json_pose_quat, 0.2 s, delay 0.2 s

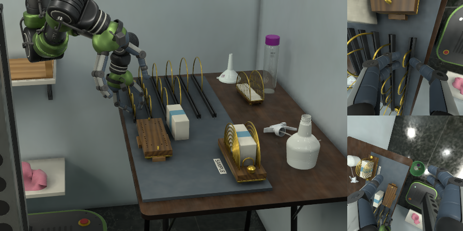R 285 -515 364, 29 -19 -94, -89 -42 -19, 95, tips 0 -57 145, 12 55 146, -12 55 147. L 354 25 54, 40 0 -92, -92 0 -40, 17, tips 0 18 145, 12 -17 146, -12 -17 146. Base. Camera 180 -1815 888, 15 89 -43, 99 -17 1
{"right": {"position": [0.285, -0.515, 0.364], "rotation": [0.001, -0.825, 0.538, -0.175], "gripper": 0.095, "thumb": [0.000, -0.057, 0.145], "index": [0.012, 0.055, 0.146], "middle": [-0.012, 0.055, 0.147]}, "left": {"position": [0.354, 0.025, 0.054], "rotation": [0.146, -0.692, 0.692, -0.145], "gripper": 0.017, "thumb": [0.000, 0.018, 0.145], "index": [0.012, -0.017, 0.146], "middle": [-0.012, -0.017, 0.146]}, "base": [0.000, 0.000, 0.000]}

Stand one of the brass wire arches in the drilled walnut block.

{"right": {"rotation": [0.002, -0.825, 0.537, -0.175], "gripper": 0.094, "index": [0.012, 0.056, 0.146]}, "left": {"position": [0.354, 0.025, 0.053], "rotation": [0.146, -0.692, 0.692, -0.146], "gripper": 0.008, "thumb": [0.000, 0.014, 0.145], "index": [0.012, -0.012, 0.146], "middle": [-0.012, -0.012, 0.146]}}
